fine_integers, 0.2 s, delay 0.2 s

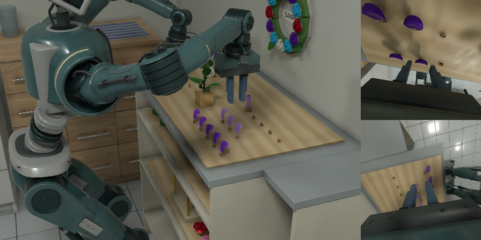R 412 -342 181, 1 0 -100, -100 5 -1, 23. L 414 191 65, -27 1 -96, -5 -100 0, 46. Base. Camera -158 -1390 713, 32 83 -45, 93 -37 -2
41241,-34214,18137,-21588,22665,-91,2274,41412,19092,6479,-31088,813,4226,4603,0,0,0

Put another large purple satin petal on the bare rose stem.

41240,-34227,18109,-21590,22667,-84,2274,41433,19037,4941,-31045,818,4352,4603,-2,-2,-1
